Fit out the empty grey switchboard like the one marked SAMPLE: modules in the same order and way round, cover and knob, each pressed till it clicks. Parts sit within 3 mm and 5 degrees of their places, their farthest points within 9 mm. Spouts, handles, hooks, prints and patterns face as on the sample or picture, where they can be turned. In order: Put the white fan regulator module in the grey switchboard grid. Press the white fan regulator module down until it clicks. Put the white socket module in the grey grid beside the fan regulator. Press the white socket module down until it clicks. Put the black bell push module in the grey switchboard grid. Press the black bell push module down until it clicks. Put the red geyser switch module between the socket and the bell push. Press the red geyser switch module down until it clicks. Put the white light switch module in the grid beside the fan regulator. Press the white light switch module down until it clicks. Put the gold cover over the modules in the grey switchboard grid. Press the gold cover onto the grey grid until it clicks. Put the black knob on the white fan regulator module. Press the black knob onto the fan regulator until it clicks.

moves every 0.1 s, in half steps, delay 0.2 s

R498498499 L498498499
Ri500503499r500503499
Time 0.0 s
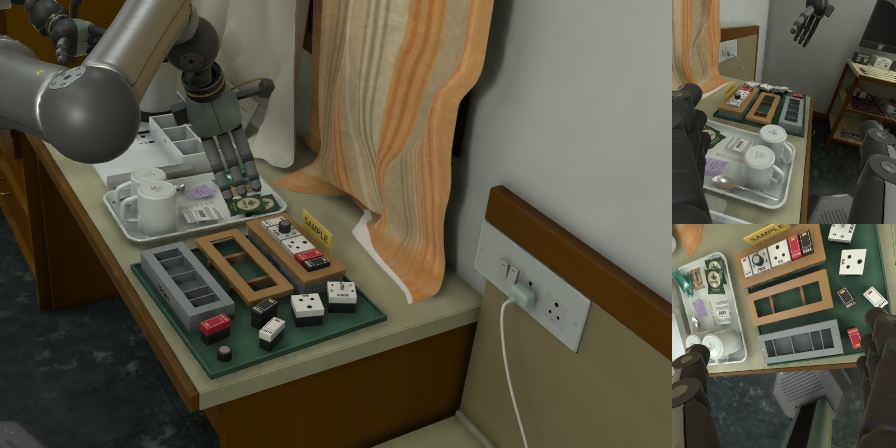C532 R467663552520590539535530411126t500425645i523574647m500574647r477574647e439602451 L392667659564508423424490436126t500576645i523426647m500426647r477426647e278655672

Ri500511495r500511495
Ri500517491r500517491
Ri500521487r500521487
Ri500517489r500517489
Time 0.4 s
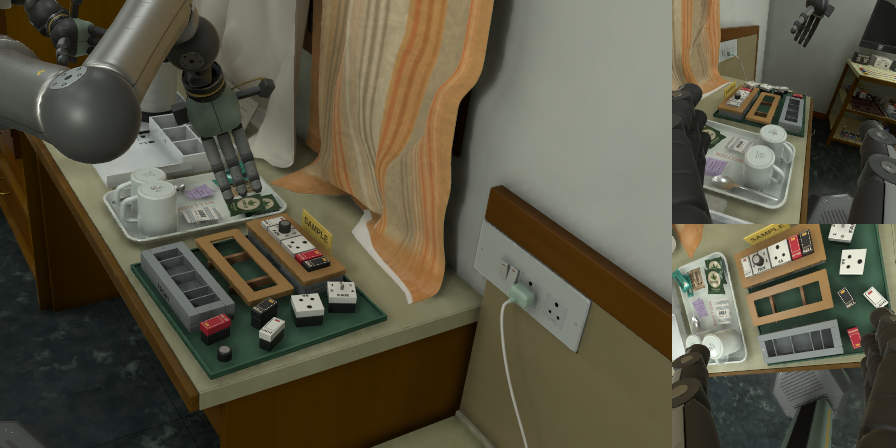C532 R467663552520590539535530411126t500425645i523580644m500574647r477580644e440603451 L392667659564508423424490436126t500576645i523426647m500426647r477426647e279655672

Ri500512492r500512492
Ri500508494r500508494
hold
hold
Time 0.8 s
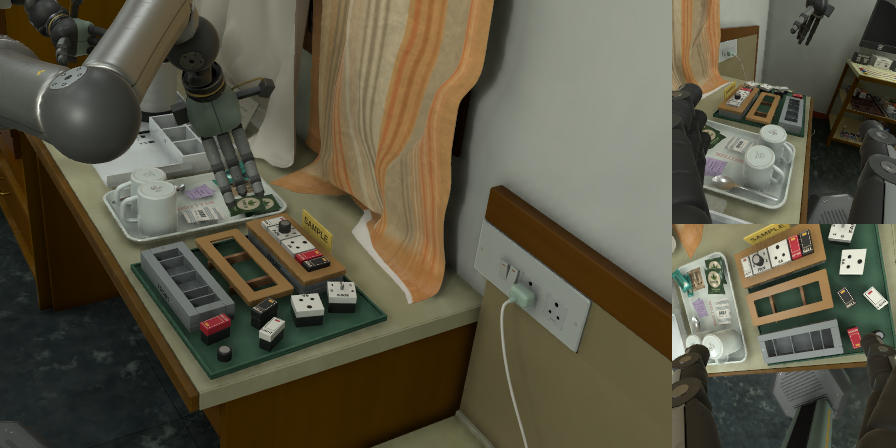C532 R467663552520590539535530411126t500424645i523600631m500574647r477600631e440603451 L392667659564508423424490436126t500576645i523426647m500426647r477426647e279655672

R501500498500502500500t500504500m500496500
R503504499501506498500t500507500m500493500
R513514500503518497500t500510500m500490500e516524508
R527526502505532497500t500511500m500490500e533546515
R540542505509544499500t500509500m500490500e531532521
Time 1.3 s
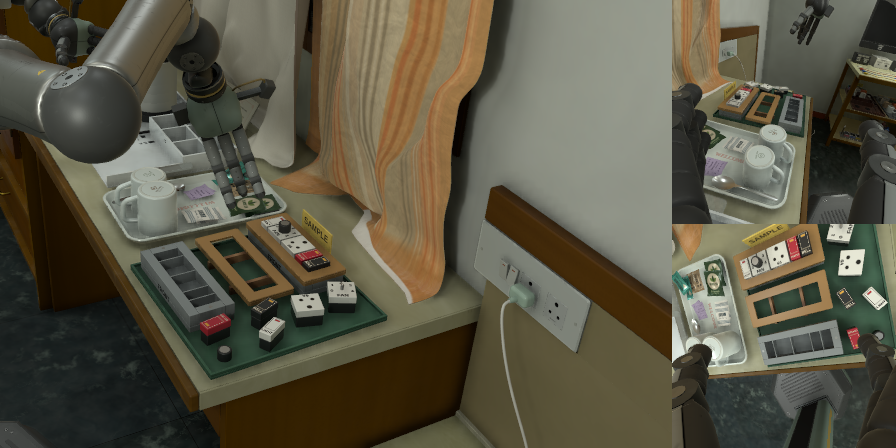C532 R468663552521590538533530411124t500428645i523603629m500570647r477603629e440603452 L392667659564508423424490436126t500576645i523426647m500426647r477426647e279655672

R550556508510552501500t500508499m500490499e532516525
R554568507509558505500t500506499m500489499
R556574508510560508500t500506500m500489500
R559578507509560511500t500507500m500495500
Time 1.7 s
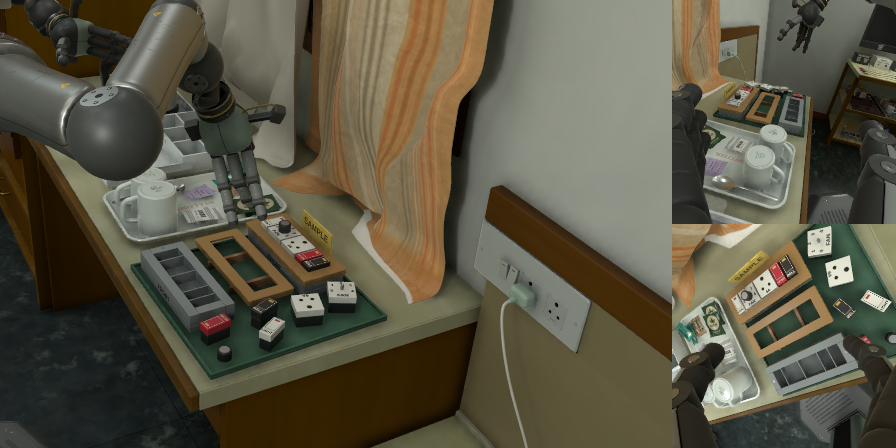C532 R477672553533588535504535407100t500439645i523603629m500557647r477603629e446609455 L392667659564508423424490436126t500576645i523426647m500426647r477426647e279655672

R559578507507560517500t500508500m500495500
R559578507504560520500t500509500
R561578507501560523500t500501500i500499500m500491500r500499500
R558572509498558527500t500513500i500497502m500474497r500497502
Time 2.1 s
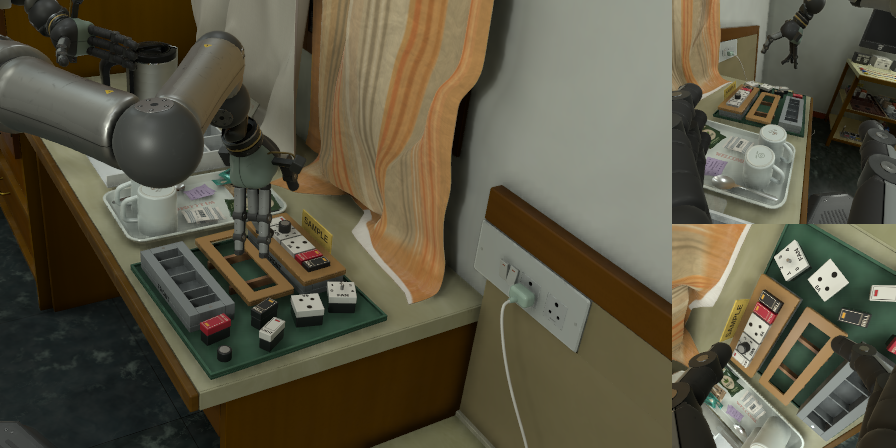C532 R488687555538589526466539415086t500445645i523603629m500548647r477603629e456616465 L392667659564508423424490436126t500576645i523426647m500426647r477426647e278655672

R554568509495556528500t500499499i500500499m500501500r500500499e543558581
R546562509493550527500t500502499e537534580
R537546508491540522500t500501500m500512501e532506576
R532534506489534520500t500501500i500501500m500506500r500501500e528494575
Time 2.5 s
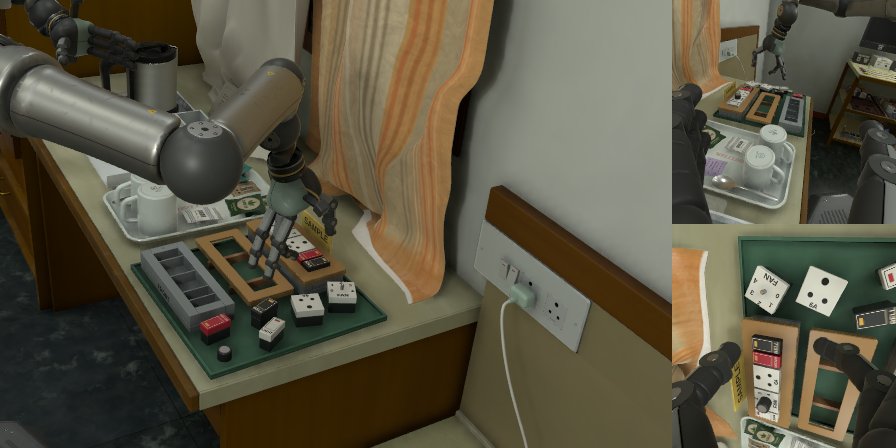C532 R502706557526596508422526443061t500454645i523600631m500532646r477600631e466629480 L392667659564508423424490436126t500576645i523426647m500426647r477426647e278655672

R528530503490532518500i500501500r500501500e524490573
R528532503489532520500m500502500e521488578
R530532506487532521500e523484602
R532530506482534522500e516486623
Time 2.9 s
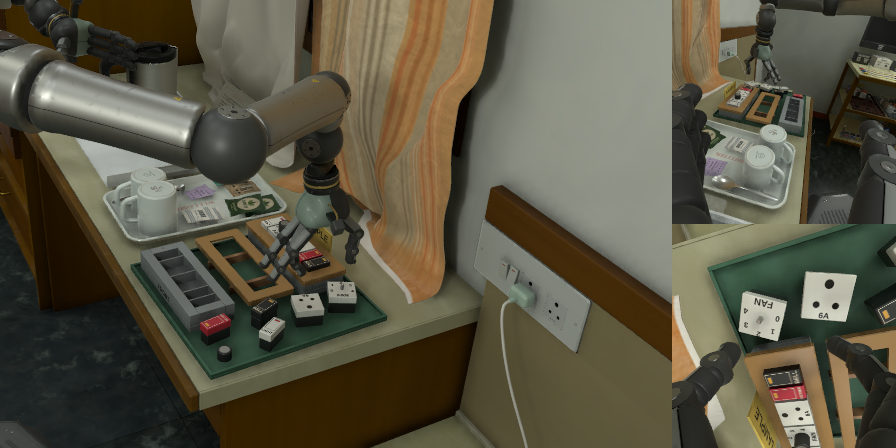C532 R510716558511599495406508466074t500453645i523603629m500545646r477603629e472629496 L392667659564508423424490436126t500576645i523426647m500426647r477426647e278655672

R528520505484528516500e509492614
R516508501491518510500e502498578
R505502497e501498540
hold
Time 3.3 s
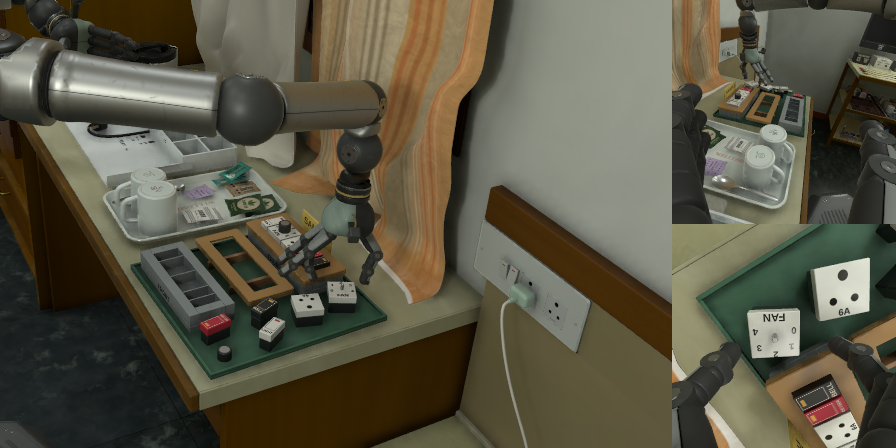C532 R517722559493598484401491489075t500453645i523603629m500545646r477603629e475626519 L392667659564508423424489436126t500576645i523426647m500426647r477426647e278655672

R497498497500500500500
hold
Rm500499500
R499504497t500504500m500496500
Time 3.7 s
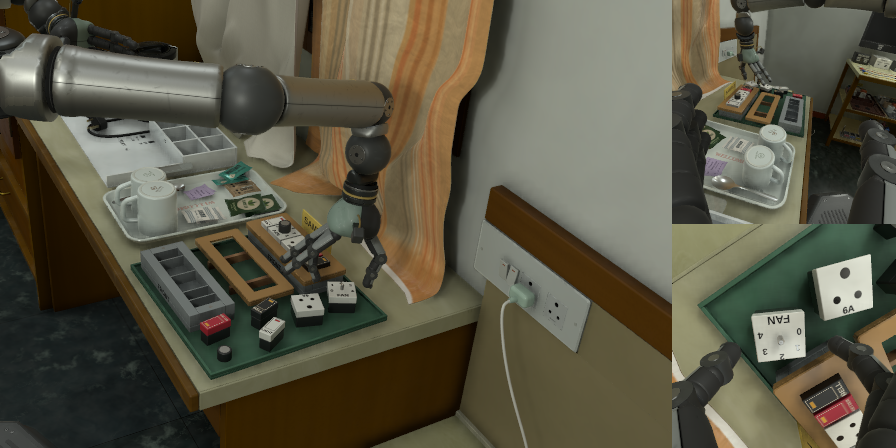C532 R517722558491598482401489493075t500453645i523603629m500545646r477603629e475626523 L391667659564508423424490436126t500576645i523426647m500426647r477426647e278655672

R500512494t500505500m500495500
R499518491m500495500e499504508
R498520493t500505500m500495500e501504511
R499514497t500504500m500495500e501502515
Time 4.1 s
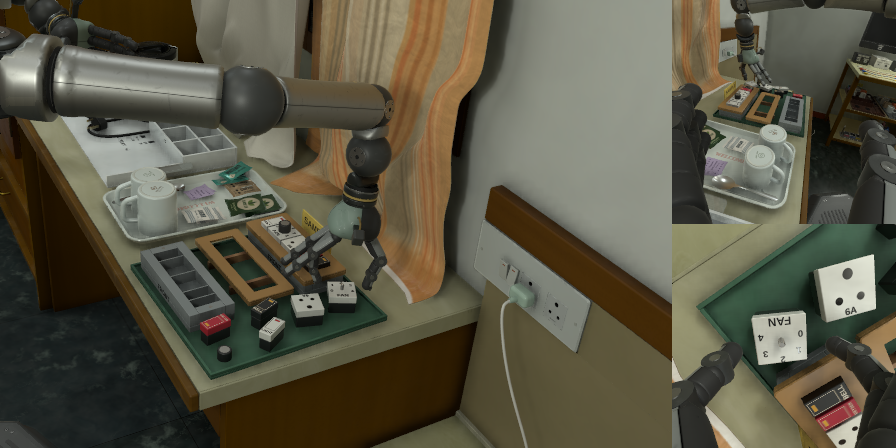C532 R518724558491598482401489493070t500455645i523603629m500543646r477603629e475627523 L392667659564508423424490436126t500576645i523426647m500426647r477426647e278655672

R498508499t500505500m500495500e500502513
Rt500505500m500495500e499500508
Rt500505500m500495500
Rt500505500m500495500
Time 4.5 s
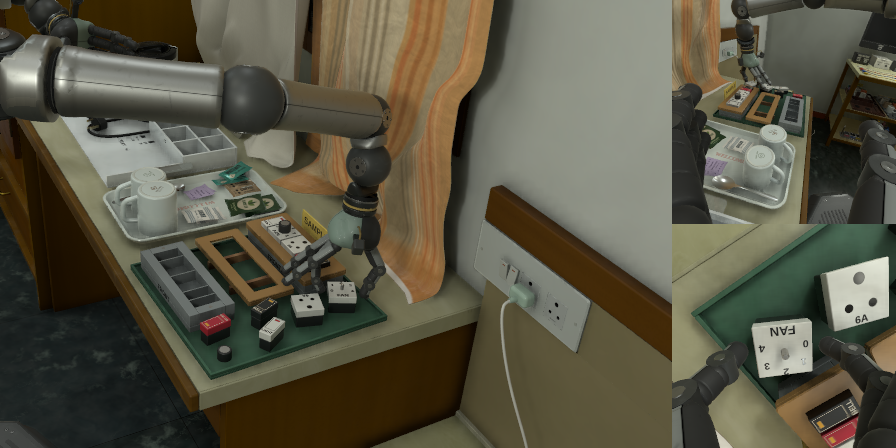C532 R518727558491598482401489493060t500460645i523603629m500537647r477603629e475627524 L392667659564508423424490436126t500576645i523426647m500426647r477426647e278655672

Rt500505500m500495500
Rt500505500m500495500
Rt500505500m500495500
Rt500501500m500499500
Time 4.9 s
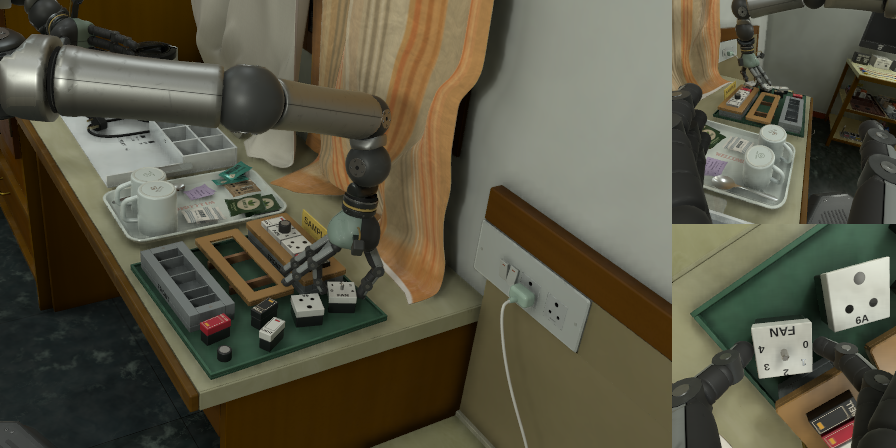C532 R518728557491598482401489493049t500465645i523603629m500532647r477603629e475626524 L392667659564508423424490436126t500576645i523426647m500426647r477426647e278655672

Rt500514497i500497502m500479494r500497502
Rt500526491i500495505m500462484r500495505
Rt500534486i500494505m500452475r500494505
Ri500494505r500494505
Rt500534486i500494505m500452475r500494505
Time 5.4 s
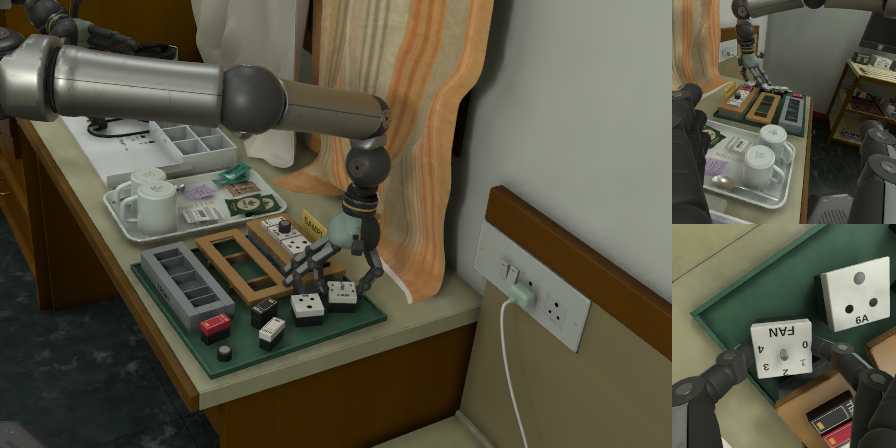C532 R518728557491598482401489493043t500468645i523600631m500529646r477600631e475626524 L392667659564508423424490436126t500576645i523426647m500426647r477426647e278655672

Ri500494505r500494505
R494496498i500493505r500493505
hold
hold
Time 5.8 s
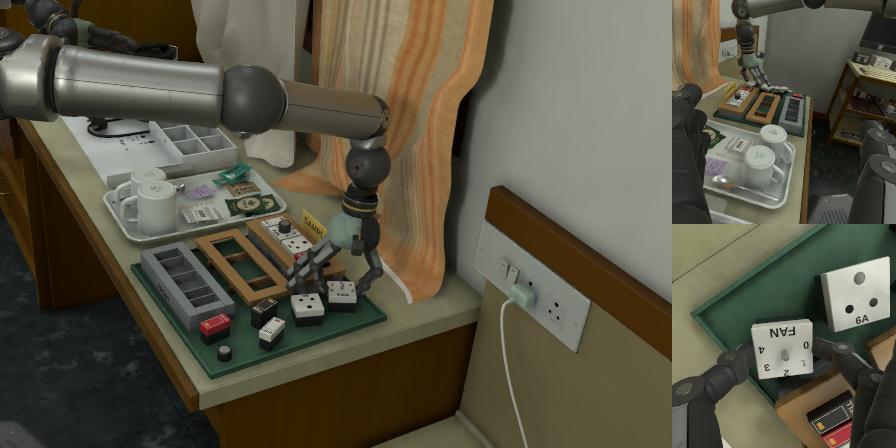C532 R518728557491598482401489493042t500469644i523594637m500529646r477594637e475626524 L392667659564508423424490436126t500576645i523426647m500426647r477426647e278655672

R498496499i500498501r500498501
R498492499i500497501r500497501
R498486499e501488509
R494470498i500496502r500496502e500474500
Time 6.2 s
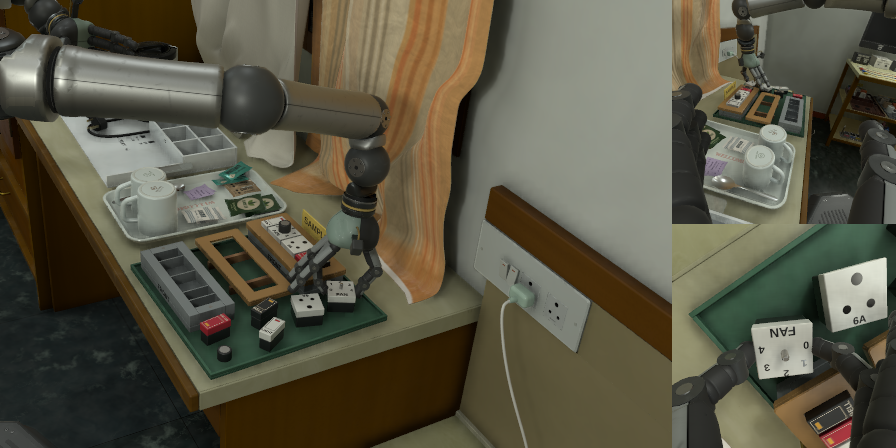C532 R518727557491598482401489493042t500469644i523588640m500529646r477588640e475626524 L392667659564508423424490436126t500576645i523426647m500426647r477426647e278655672

R489452501501502498500i500494503r500494503e501462490
R470442503501512496500e500458468
R448440506504520495500e497458451
R421454510504530493500t500533487i500496502r500496502e495468433
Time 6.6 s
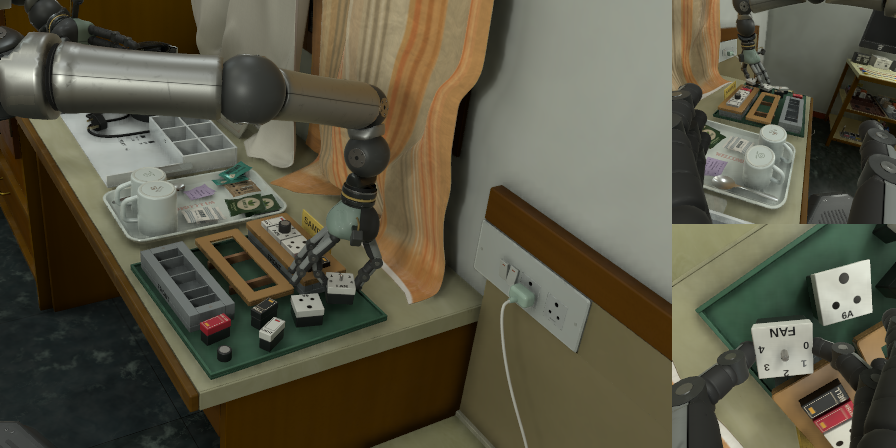C532 R517721558491598482401490493042t500469644i523583643m500529646r477583643e475621522 L392667659564508423424490436126t500576645i523426647m500426647r477426647e278655672

R403470512506540494500e492486434
R394484516506544496500
R389494516505546497500
R391498517504546499500
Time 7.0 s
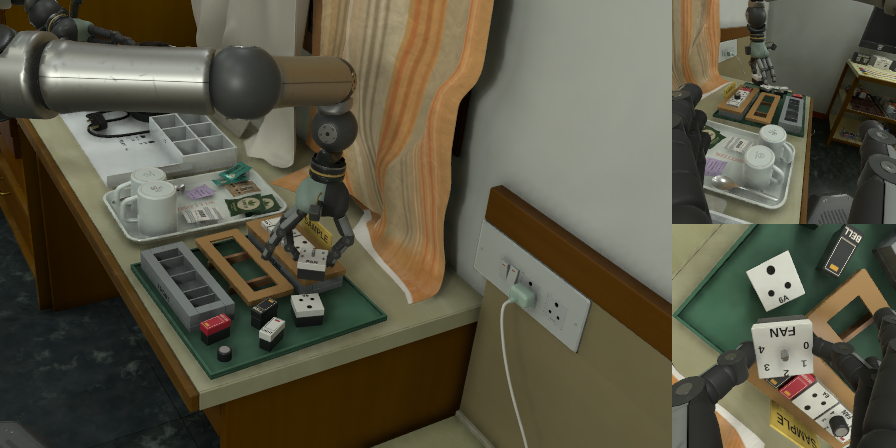C532 R502712560494599488401496515042t500469644i523579645m500529646r477579645e474614507 L391667659564508423424490436126t500576645i523426647m500426647r477426647e278655672

R391498517503546503500
R392498515503544505500
R392498515501544509500e499504496
R394498516499546510500e504498508
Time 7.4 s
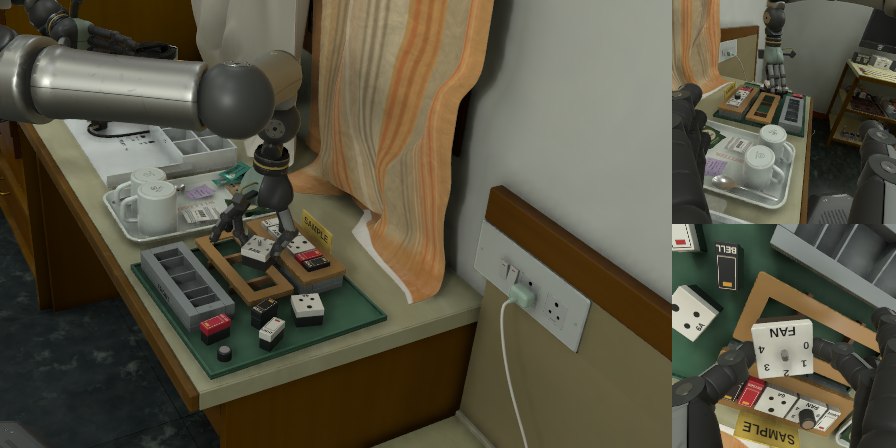C532 R478711564493600495412497548042t500469644i523578645m500529646r477578645e473616498 L392667659564508423424490436126t500576645i523426647m500426647r477426647e278655672

R396500516498546512500
R410506512496538513500
R425512511496532513500
R451508507497520509500
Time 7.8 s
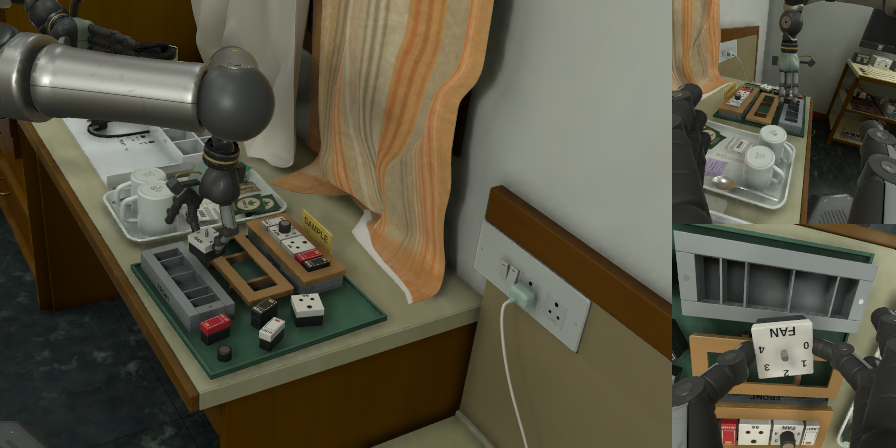C532 R455711567487599499433492574042t500469644i523578645m500529646r477578645e473617499 L391666659564508423424490436126t500576645i523426647m500426647r477426647e278654672

R474506502499510504500
R490502499499504502500
hold
R500498500502500501500
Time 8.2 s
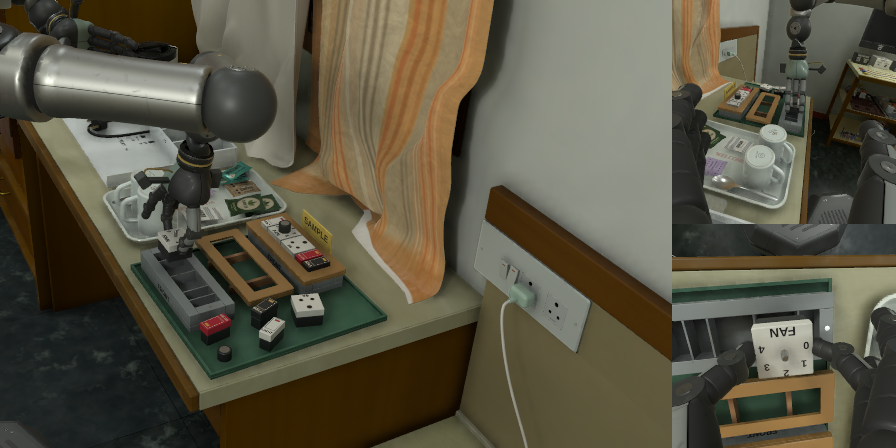C532 R443714569480598499447490584042t500469644i523578645m500529646r477578645e474619502 L392667659564508423424490436126t500576645i523426647m500426647r477426647e278654672

hold
hold
R501502498
R503508497
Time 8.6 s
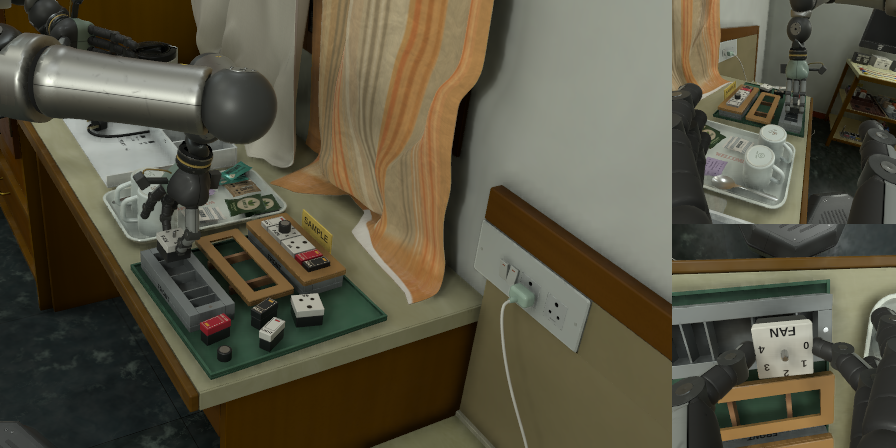C532 R443714569480598500448489585042t500469644i523578645m500529646r477578645e473619501 L392667659564508423424490436126t500576645i523426647m500426647r477426647e278654672

R503510497
R503508499
R500508500
R498510499
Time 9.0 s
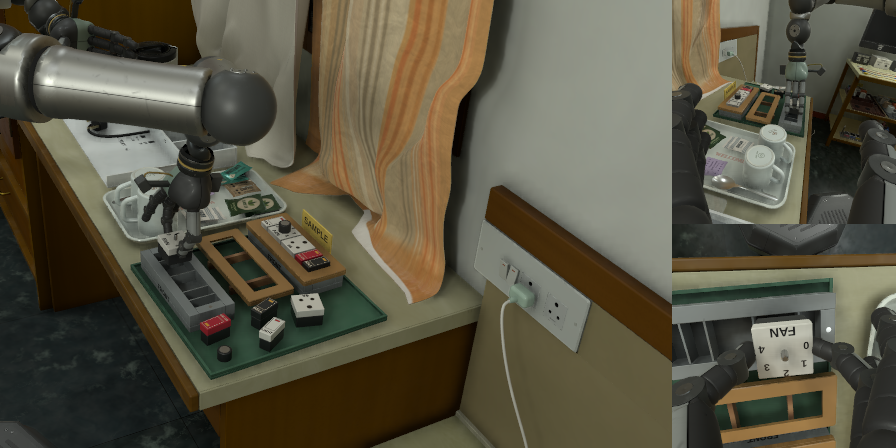C532 R444715569479598500447489584042t500469644i523578645m500529646r477578645e473619501 L391667659564508423424490436126t500576645i523426647m500426647r477426647e278654672

R499510497
R499508497
R498508499
R498508499
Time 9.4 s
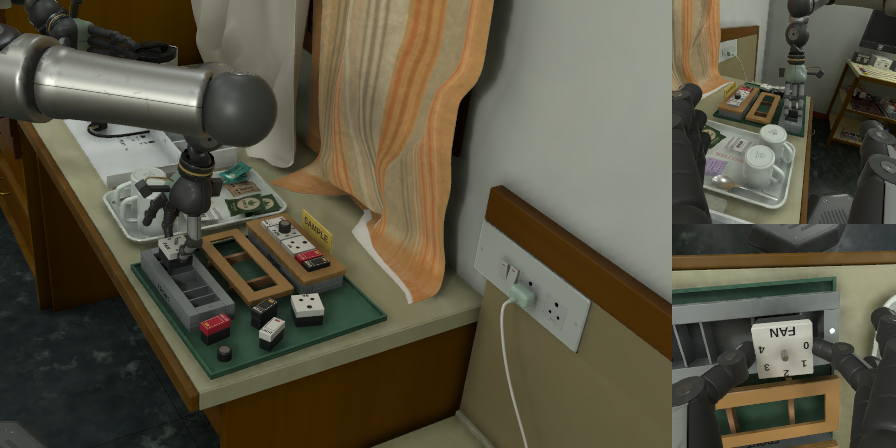C532 R444718569480598500448489584042t500469644i523578645m500529646r477578645e474620502 L391667659564508423424490436126t500576645i523426647m500426647r477426647e278654672

R498508499
R499508497
R499508497
R500510500
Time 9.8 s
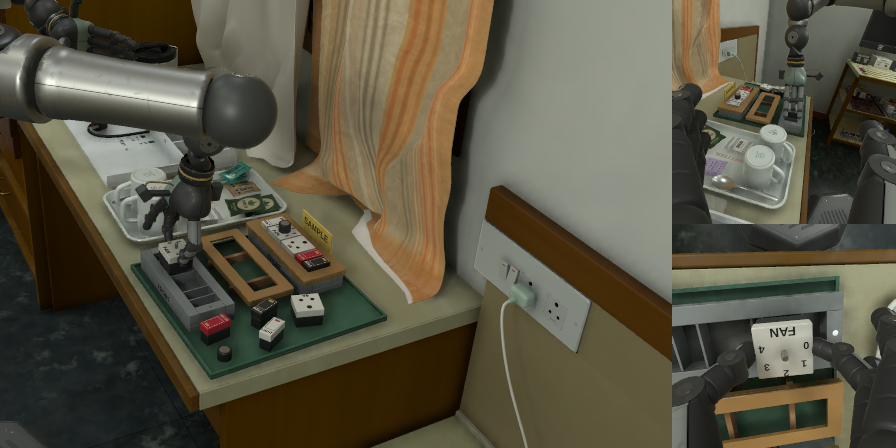C532 R444720569480598500448489584042t500469644i523578645m500529646r477578645e474621502 L391667659564508423424490436126t500576645i523426647m500426647r477426647e278654672

R500514500
R500498500
hold
hold
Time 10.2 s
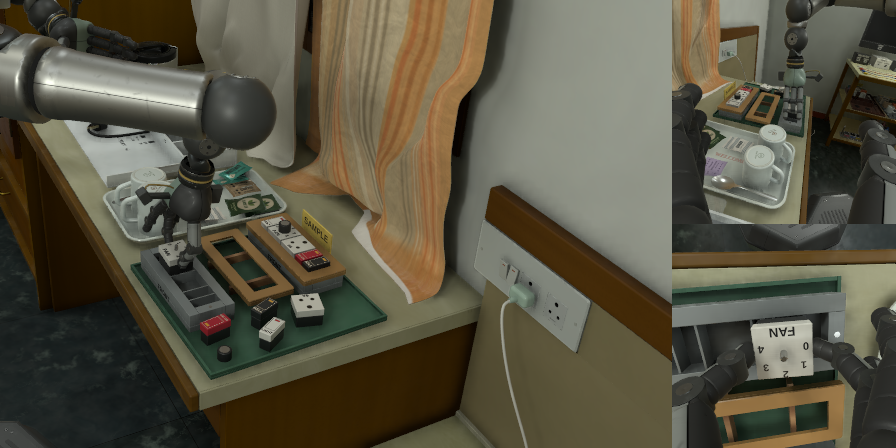C532 R444721569479598500447489584042t500469644i523578645m500528645r477578645e474622502 L391667659564508423424490436126t500576645i523426647m500426647r477426647e278654672

hold
R499500497
hold
hold
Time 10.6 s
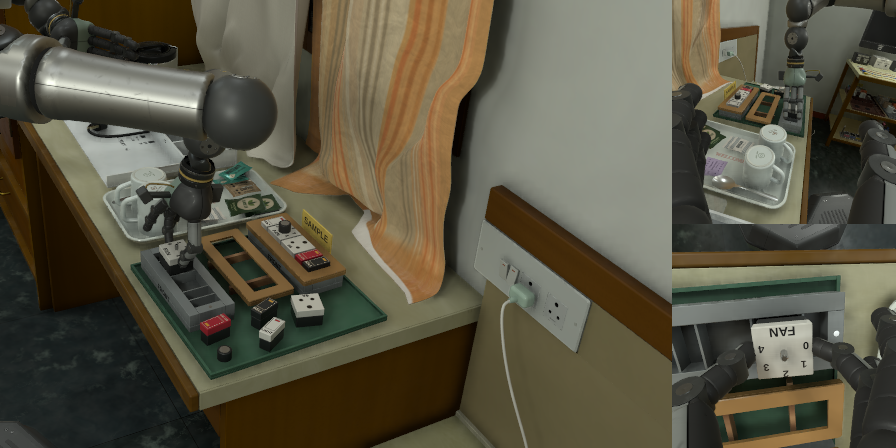C532 R444720569479598500447489584042t500469644i523578645m500529646r477578645e474622502 L392667659564508423424490436126t500576645i523426647m500426647r477426647e278654672

hold
R499496497
R501490498
R501482498
R500478500
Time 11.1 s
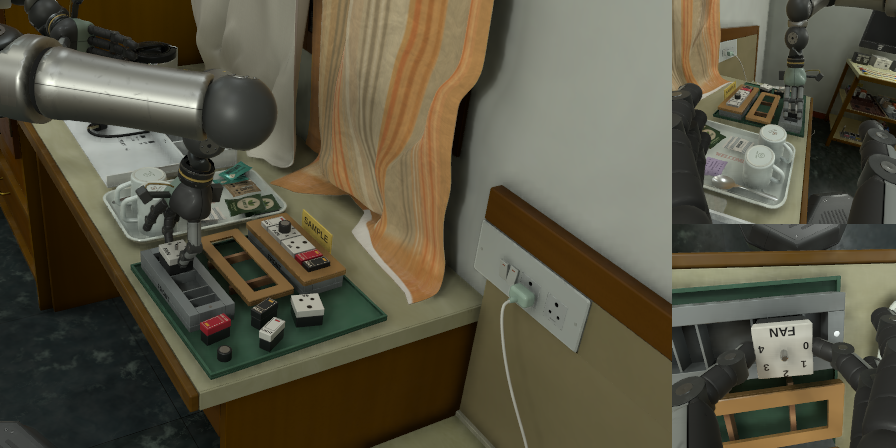C532 R444720569480598500447489584042t500469644i523578645m500529646r477578645e474622502 L391667659564508423424490436126t500576645i523426647m500426647r477426647e278654672

R498480499498502499500
R498484499
R500490500
hold
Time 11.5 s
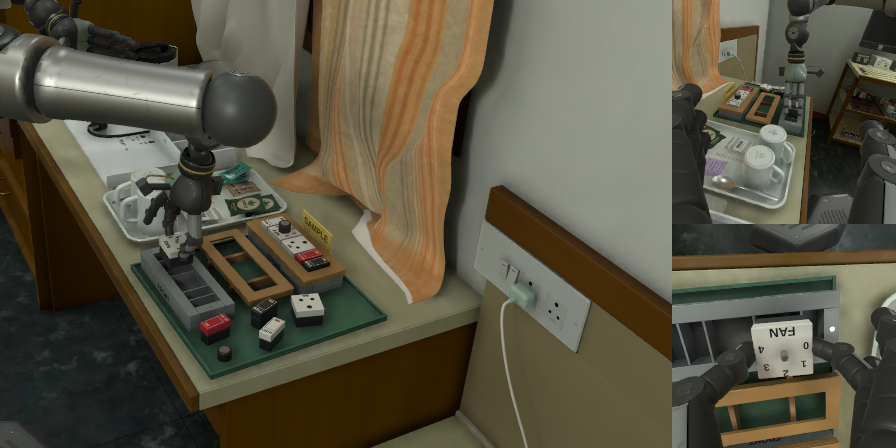C532 R444716569480598499448490585042t500469644i523578645m500529646r477578645e474620502 L391667659564508423424490436126t500576645i523426647m500426647r477426647e278654672

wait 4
R499500497
hold
hold
R500498500
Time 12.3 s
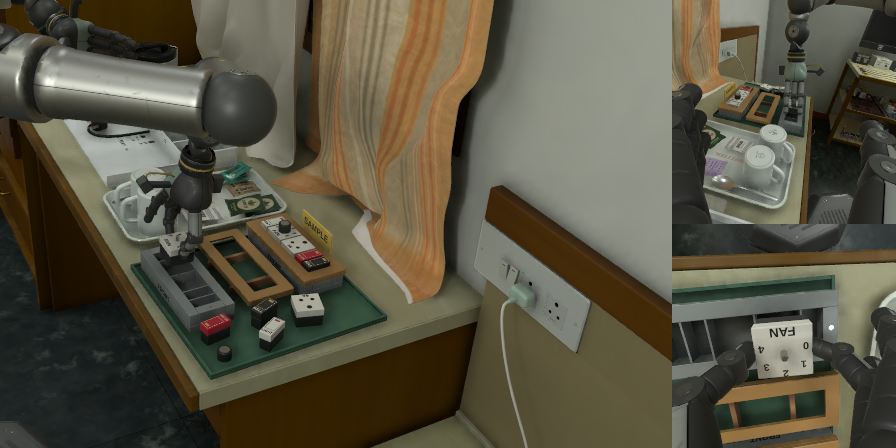C532 R444716569480598499448490585042t500469644i523578645m500529646r477578645e474620502 L391667659564508423424490436126t500576645i523426647m500426647r477426647e278654672

hold
R498498499501500498500
R496502499499498496500
R497508497500498494500
R497510497500500494500
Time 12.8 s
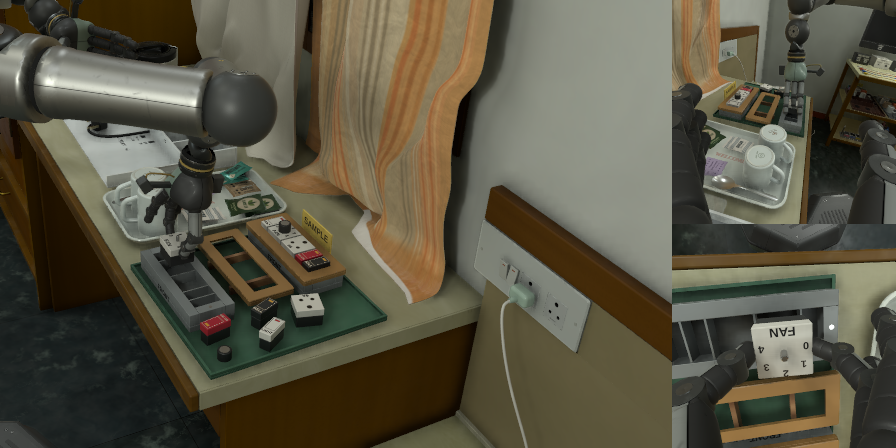C532 R444716569480598499448490585042t500469644i523578645m500529646r477578645e474620502 L392667659564508423424490436126t500576645i523426647m500426647r477426647e278654672

R496510499499500496500
R496510499
R498510499
R499508497
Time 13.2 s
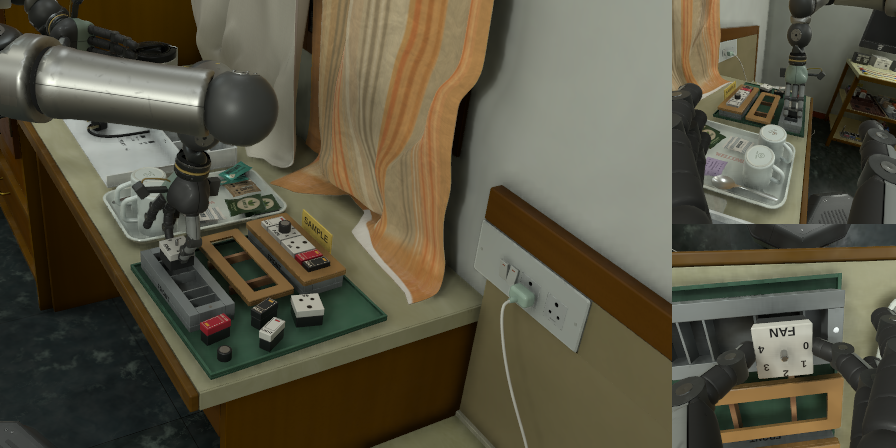C532 R444718569484599499447493585042t500469644i523578645m500529646r477578645e474621503 L391667659564508423424490436126t500576645i523426647m500426647r477426647e278654672

R499508497
R501510498
R500510500
R498508499
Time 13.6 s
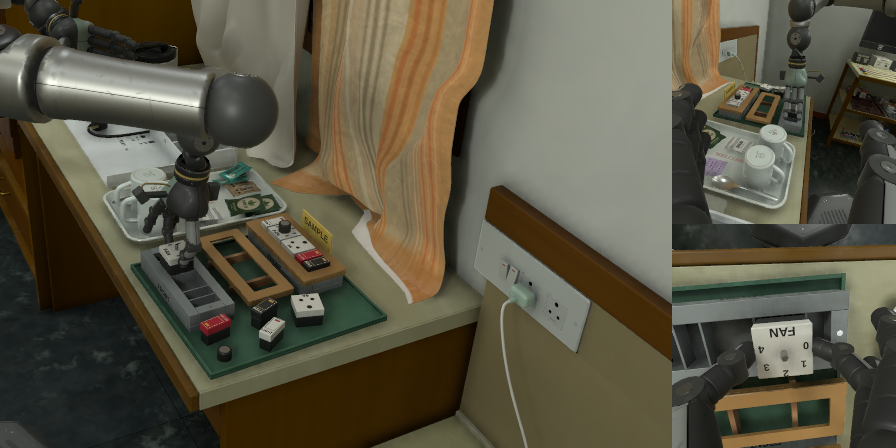C532 R444720569484599498447493585042t500469644i523578645m500529646r477578645e474622504 L391667659564508423424490436126t500576645i523426647m500426647r477426647e278654672

R498508499
R498510499
R499510497
hold
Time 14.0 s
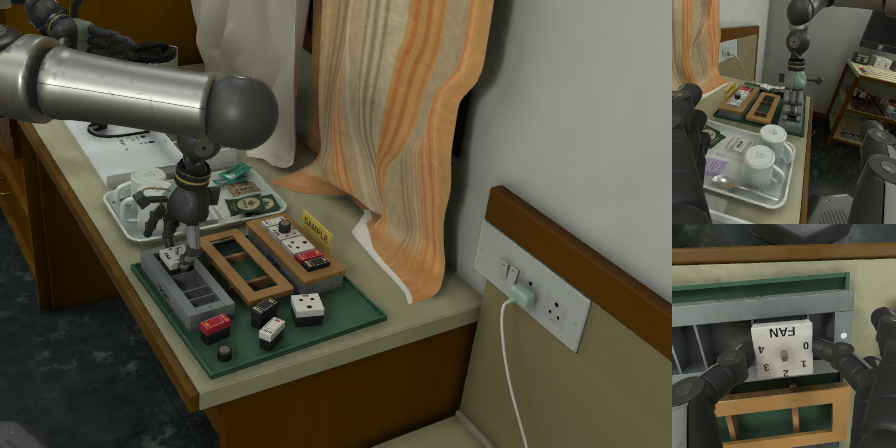C532 R444723569484599498447493585042t500469644i523578645m500529646r477578645e474623504 L391667659564508423424490436126t500576645i523426647m500426647r477426647e278654672

hold
R498498499
hold
Rt500527490m500460482
Rt500511498m500483496
R498496499t500499500m500500501
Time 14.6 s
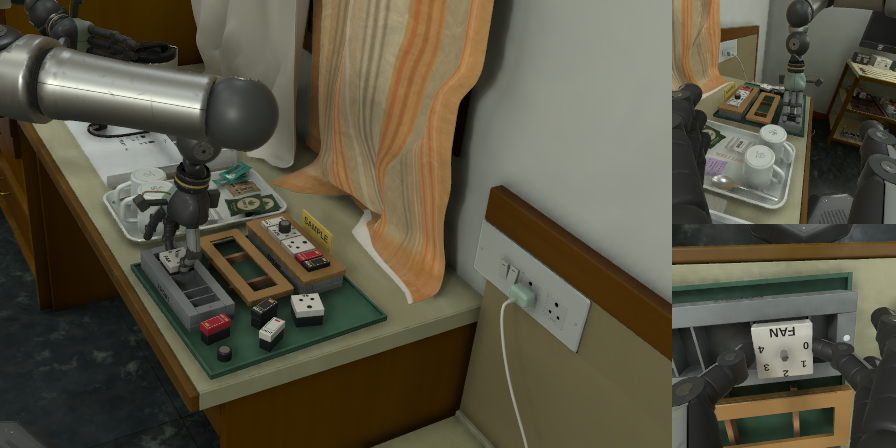C532 R444724569484599499447493585042t500469644i523578645m500529646r477578645e474623505 L391667659564508423424490436126t500576645i523426647m500426647r477426647e278654672

hold
Rt500499500m500500499
Rm500500499
Rt500498500m500501499
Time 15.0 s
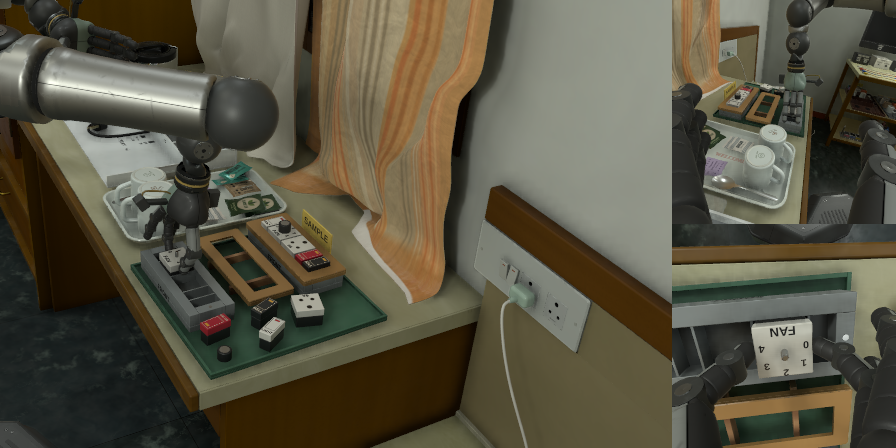C532 R444724569484599499447493585046t500467645i523578645m500531647r477578645e474623505 L391667659564508423424490436126t500576645i523426647m500426647r477426647e278654672

R501494498502500501500t500494500i500507496m500506500r500507496
R501488498503500503500t500492500i500514492m500508500r500514492
R498480499504500506500t500495500i500517490m500505500r500517490
R497476501508498507500i500513491r500513491
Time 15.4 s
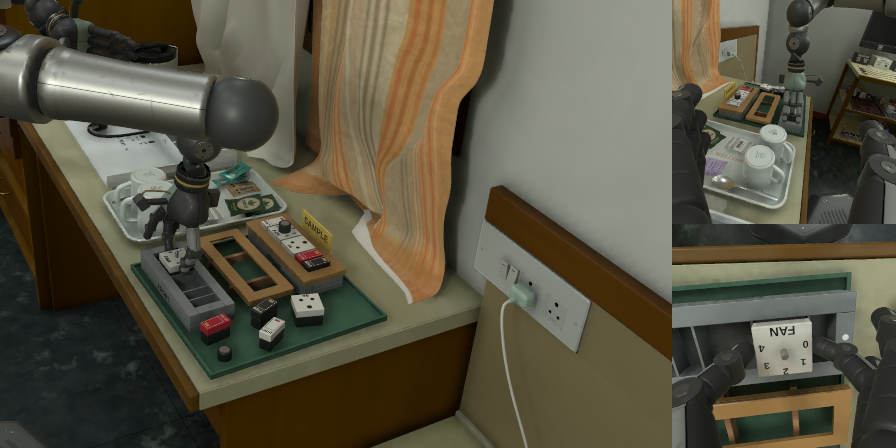C532 R444723569484599499447492584050t500465645i523579645m500533646r477579645e474623504 L392667659564508423424490436126t500576645i523426647m500426647r477426647e278654672

R493478508510498508500i500511492r500511492
R491482516508500507500i500509493r500509493
R487488519506500508500i500506496r500506496
R488496517506500506500i500503497r500503497
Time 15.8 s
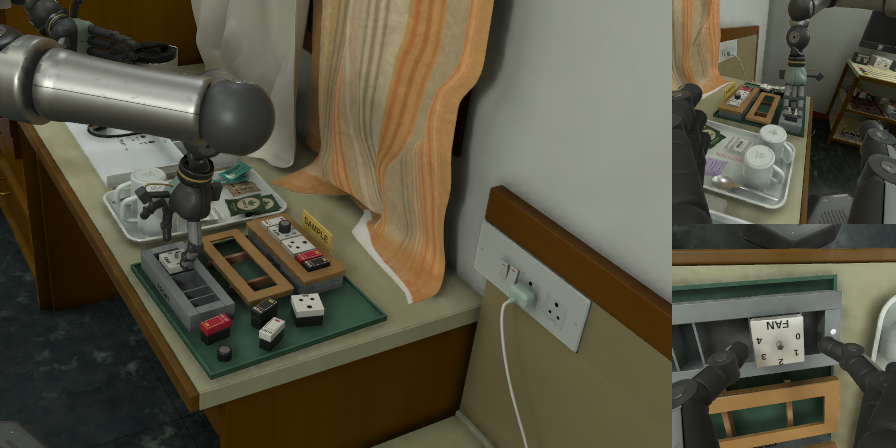C532 R443719570479598504447485584059t500461645i523596634m500538646r477596634e473622499 L391667659564508423424490436126t500576645i523426647m500426647r477426647e278654672

R492504510i500501499r500501499
R497510503i500501499r500501499
R498514499
R498516499e504500512
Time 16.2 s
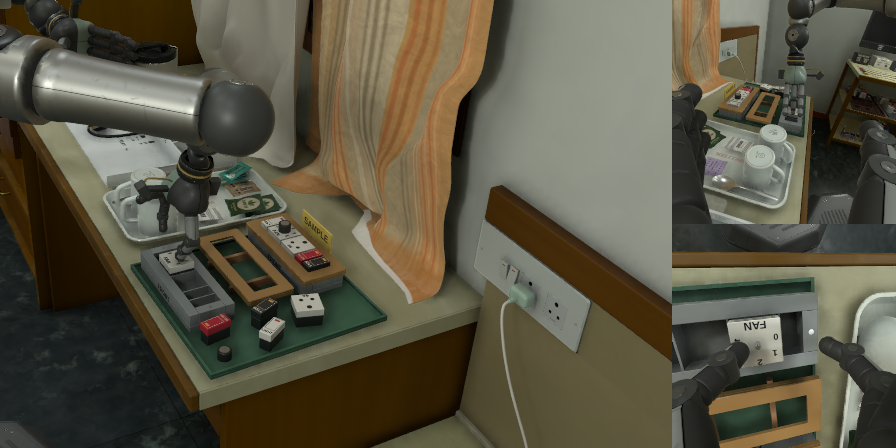C532 R441718574475596508448480583059t500461645i523601630m500538646r477601630e473622499 L392667659564508423424490436126t500576645i523426647m500426647r477426647e278654672

R498520499t500500501
R498524499
R498524499
Rt500498502
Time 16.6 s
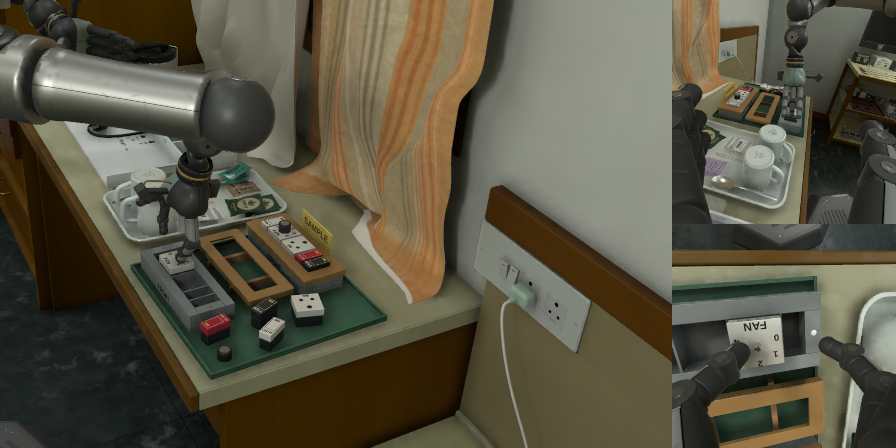C532 R441719574476597507448481583059t500462644i523603629m500538646r477603629e473622501 L391667659564508423424490436126t500576645i523426647m500426647r477426647e279654672

hold
Rt500497503
R497522501506498506500t500495503m500501500
R497512501t500491503m500505500
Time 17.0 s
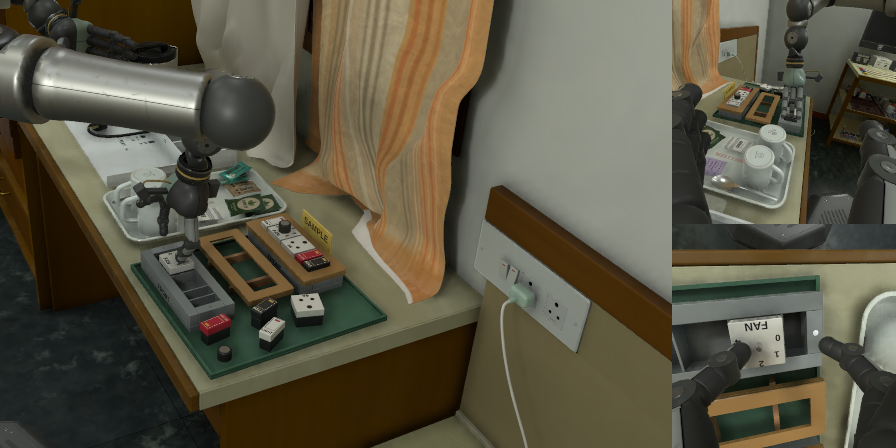C532 R441720573477597505448483584058t500462643i523603629m500538646r477603629e474622502 L391667659564507423424490436126t500576645i523426647m500426647r477426647e279654672

R498500499t500487502m500507500
R501490498508496503500t500486502
R504482493509492499500t500486501
R513474487513480487500t500492500
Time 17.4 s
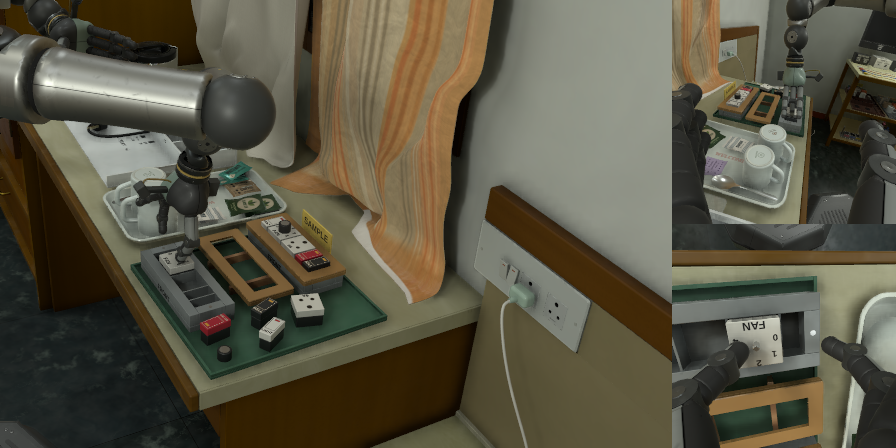C532 R441719574476597506447482583064t500459645i523603629m500541646r477603629e474622502 L391667660564507423424490436126t500576645i523426647m500426647r477426647e279655672

R523470482514466477500t500501499
R532476479515452467500t500505499
R539486479515444461500t500505499
R541494478509442459500
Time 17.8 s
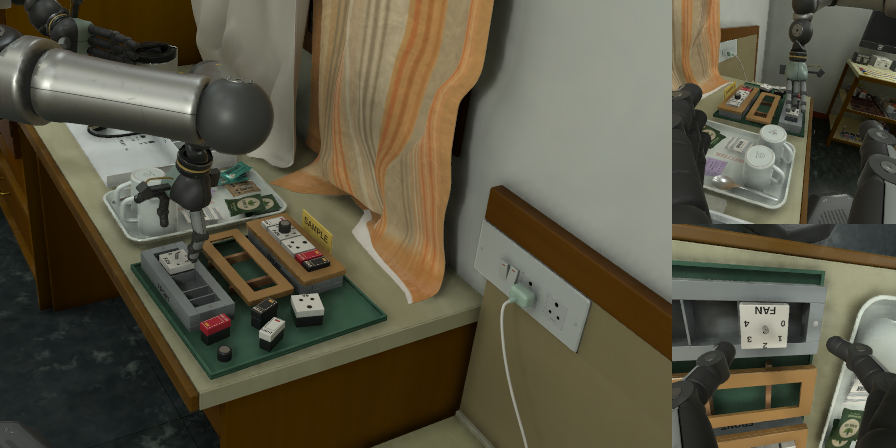C532 R445714572484598510434482573079t500448646i523603629m500544646r477603629e472620496 L392667659564508423424490436126t500576645i523426647m500426647r477426647e278655672

R544498476505440460500
R544500476500440460500e491498476
R544500475498440461500
R544500475494440462500
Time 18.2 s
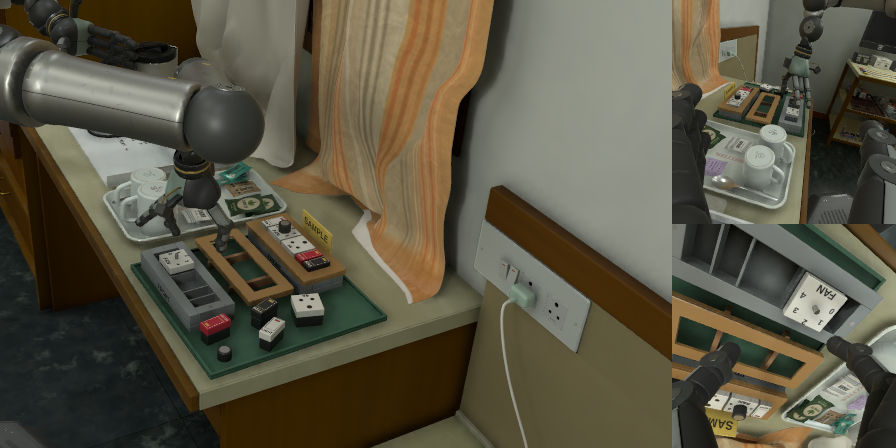C532 R454712568507599515407501536074t500453645i523603629m500544646r477603629e470620489 L391667659564508423424490436126t500576645i523426647m500426647r477426647e278654672

R544502475489442463500
R543500478487442464500
R544500476484442465500
R544498476481444468500
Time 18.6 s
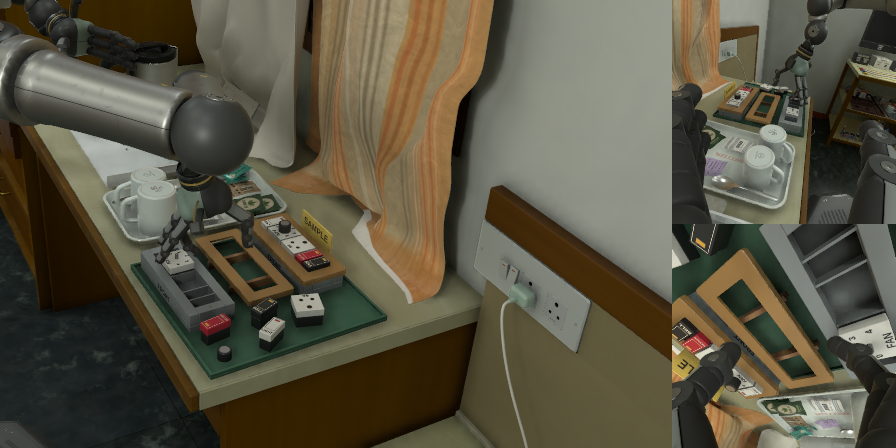C532 R465712563527595518405529491074t500453645i523603629m500544646r477603629e467621482 L391667659564508423424490436126t500576645i523426647m500426647r477426647e279653672

R545500477476444469500
R545500477474444470500
R545500477471446472500
R545498477471446474500
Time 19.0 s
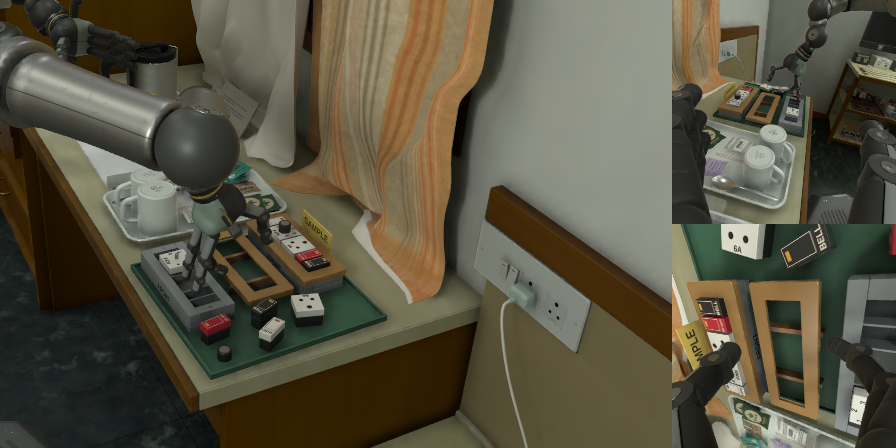C532 R475712558541589519427545448074t500453645i523603629m500544646r477603629e463622475 L391667659564508423424490436126t500576645i523426647m500426647r477426647e279653672

R545498477470446475500e483510475
R545498477466446476500e486508479
R545502479465448480500e488504485
R547512480464450482500e492502491
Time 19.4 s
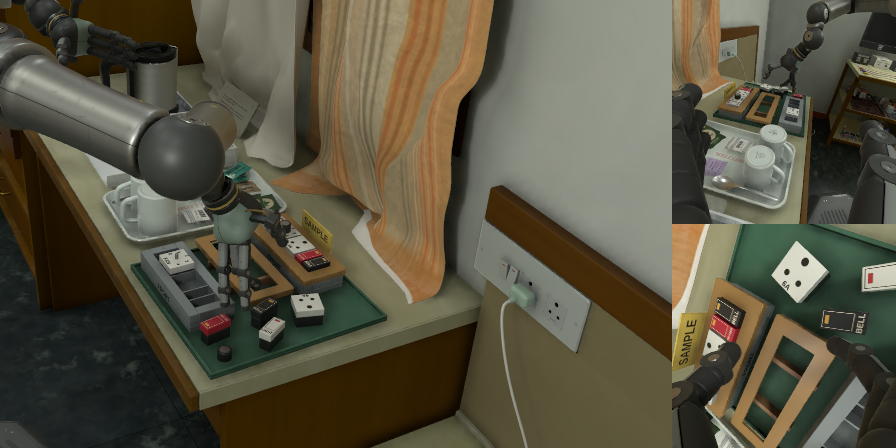C532 R485712553549585518459541419074t500453645i523603629m500544646r477603629e459623469 L392667659564508423424490436126t500576645i523426647m500426647r477426647e279654672

R545524479461450483500
R540532480465456486500
R533538482470462490500
R521528488480474496500
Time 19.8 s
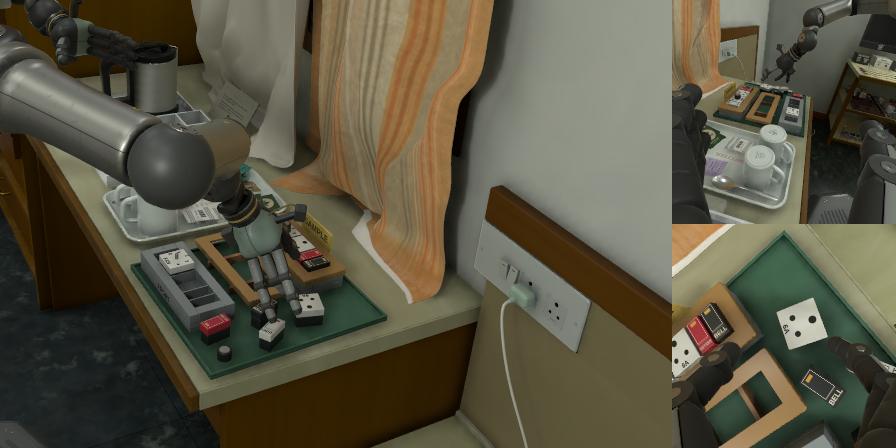C532 R495714549555582515498519402074t500453645i523603629m500544646r477603629e458624467 L392667659564508423424490436126t500576645i523426647m500426647r477426647e279654672

R510514495491486497500
R501504498
hold
R498498499500500500500
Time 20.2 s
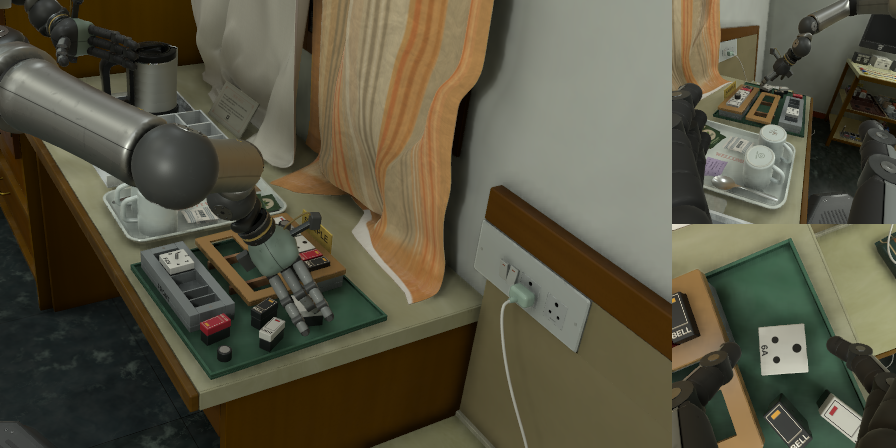C532 R502722546556582513524499403074t500453645i523603629m500544646r477603629e458624468 L392667659564508423424490436126t500576645i523426647m500426647r477426647e279654672

hold
Rt500499500m500498501
R498506499t500503500m500495501
R496516499m500495500
